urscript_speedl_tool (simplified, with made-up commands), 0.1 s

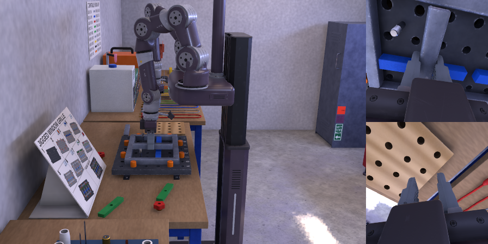R -146 565 2157, 0 100 0, -80 0 61, 35. L -130 613 1655, -1 100 0, -4 0 100, 25. Base. Camera 692, 0 29 96, 100 -2 0

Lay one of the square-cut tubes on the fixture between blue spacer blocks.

right: speedl(in_tool([0.000, 0.000, 0.000, 0.00, 0.00, 0.00]), a=5)
right: rq_move(161)
left: speedl(in_tool([-0.003, 0.003, 0.019, 0.00, 0.00, 0.00]), a=5)
left: rq_move(255)
set_base([0.000, 0.000, 0.00])
